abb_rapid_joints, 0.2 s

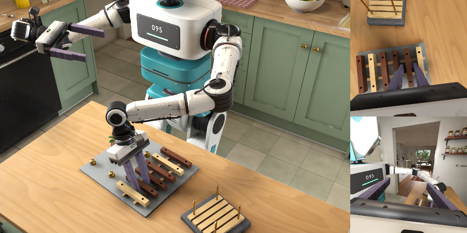R joints 63 37 -36 89 -36 82 -47, 412 -54 383, -37 93 -7, 93 35 -13, 128. L joints 85 30 -93 78 -105 96 136, 543 244 35, 1 29 -96, 100 -5 0, 34. Torso joints 397. Base. Camera 1130 837 952, -62 -48 -61, -61 80 -1
T_ROB_R: MoveAbsJ [63.4,37.1,-36.2,89.0,-36.3,82.3,-47.5], vmax, fine, tool0;
T_ROB_R: g_MoveTo 128.0;
T_ROB_L: MoveAbsJ [85.3,29.9,-93.5,78.1,-104.5,95.8,135.7], vmax, fine, tool0;
T_ROB_L: g_MoveTo 34.2;
Set_torso [397.2];
Set_base [0.0,0.0,0.0];

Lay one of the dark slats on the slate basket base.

T_ROB_L: MoveAbsJ [85.1,29.9,-93.5,78.0,-104.7,95.5,135.7], vmax, fine, tool0;
T_ROB_L: g_MoveTo 0.2;
